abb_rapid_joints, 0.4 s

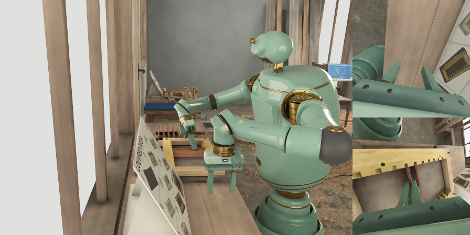R joints 65 47 -63 111 125 -86 73, 428 -100 40, -22 62 -75, 0 77 64, 5. L joints 93 81 -82 127 123 -109 -10, 399 362 84, 0 0 -100, 100 1 0, 56. Torso joints 228. Base. Camera 598 1220 553, -6 -96 -27, -100 6 2
T_ROB_R: MoveAbsJ [65.4,47.5,-62.8,111.0,125.0,-85.5,72.7], vmax, fine, tool0;
T_ROB_R: g_MoveTo 5.0;
T_ROB_L: MoveAbsJ [93.3,81.4,-82.4,126.7,122.5,-108.5,-9.5], vmax, fine, tool0;
T_ROB_L: g_MoveTo 55.9;
Set_torso [228.3];
Set_base [0.0,0.0,0.0];

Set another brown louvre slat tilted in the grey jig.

T_ROB_R: MoveAbsJ [65.1,47.6,-62.7,110.9,125.1,-85.4,72.1], vmax, fine, tool0;
T_ROB_R: g_MoveTo 19.0;
Set_base [0.0,-0.1,0.0];
